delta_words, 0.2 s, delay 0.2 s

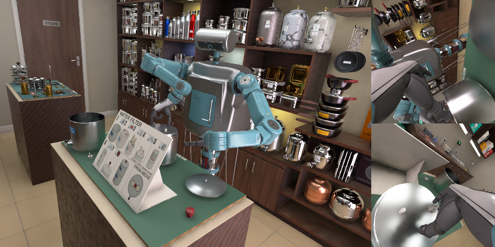R -100 432 1177, 0 100 0, -100 0 3, 46, tips 15 5 124, 15 89 125, 7 44 74. L 77 437 1001, -71 37 60, -66 -3 -75, 71, tips 16 12 123, 15 -105 124, 6 -44 74. Base. Camera 632, 2 34 94, 100 -7 0

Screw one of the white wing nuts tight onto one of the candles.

R up 12 close 1t500500500i500499500m500500499 L right 0 open 1t499500500i500499500m500500500
